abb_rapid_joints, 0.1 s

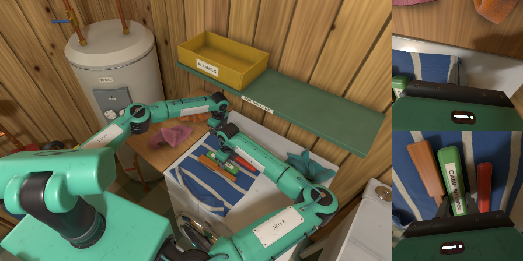R joints 85 40 -90 104 -95 88 -10, 571 -172 25, 0 -1 -100, 96 -28 0, 40. L joints 91 -8 -107 37 104 -80 -63, 746 -66 13, 0 0 -100, 96 -28 0, 2. Torso joints 574. Base. Camera 11 -306 899, 59 29 -75, 41 -91 -3
T_ROB_R: MoveAbsJ [84.6,40.2,-90.1,104.2,-95.5,87.9,-9.8], vmax, fine, tool0;
T_ROB_R: g_MoveTo 39.7;
T_ROB_L: MoveAbsJ [90.6,-8.2,-107.1,36.7,104.2,-80.0,-62.8], vmax, fine, tool0;
T_ROB_L: g_MoveTo 2.2;
Set_torso [574.5];
Set_base [0.0,0.0,0.0];

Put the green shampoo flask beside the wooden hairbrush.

T_ROB_R: MoveAbsJ [84.5,40.1,-90.1,104.1,-95.4,87.9,-9.4], vmax, fine, tool0;
T_ROB_R: g_MoveTo 54.7;
T_ROB_L: MoveAbsJ [90.6,-8.2,-107.1,36.7,104.2,-79.9,-62.8], vmax, fine, tool0;
T_ROB_L: g_MoveTo 0.0;
Set_base [0.1,0.1,0.0];
